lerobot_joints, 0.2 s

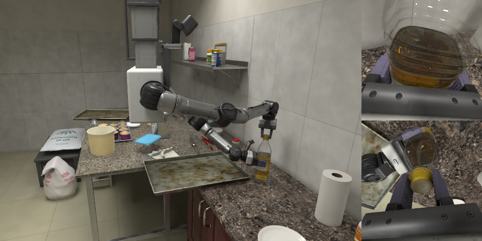R joints 71 -4 -50 34 46 -95 -32, 693 -48 1076, -1 0 -100, 88 -48 0, 35. L joints 46 -2 -77 39 -69 -32 -53, 694 -48 912, 94 -30 -14, -30 -95 0, 78. Torso joints 491. Base. Camera 92 -1334 1569, 7 95 -29, 100 -7 1
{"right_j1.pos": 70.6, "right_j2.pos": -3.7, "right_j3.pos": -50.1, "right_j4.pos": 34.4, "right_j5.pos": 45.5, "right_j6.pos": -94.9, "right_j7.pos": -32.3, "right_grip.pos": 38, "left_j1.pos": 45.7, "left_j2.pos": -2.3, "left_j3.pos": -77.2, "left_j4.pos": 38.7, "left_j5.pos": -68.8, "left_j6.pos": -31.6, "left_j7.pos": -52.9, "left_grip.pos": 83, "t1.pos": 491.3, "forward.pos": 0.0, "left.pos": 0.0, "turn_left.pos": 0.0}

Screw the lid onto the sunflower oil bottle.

{"right_j1.pos": 69.7, "right_j2.pos": -4.5, "right_j3.pos": -46.7, "right_j4.pos": 34.4, "right_j5.pos": 41.6, "right_j6.pos": -95.4, "right_j7.pos": -5.5, "right_grip.pos": 27, "left_j1.pos": 45.6, "left_j2.pos": -2.2, "left_j3.pos": -77.2, "left_j4.pos": 38.9, "left_j5.pos": -68.6, "left_j6.pos": -31.8, "left_j7.pos": -53.4, "left_grip.pos": 80, "t1.pos": 491.1, "forward.pos": -0.2, "left.pos": 0.0, "turn_left.pos": 0.0}
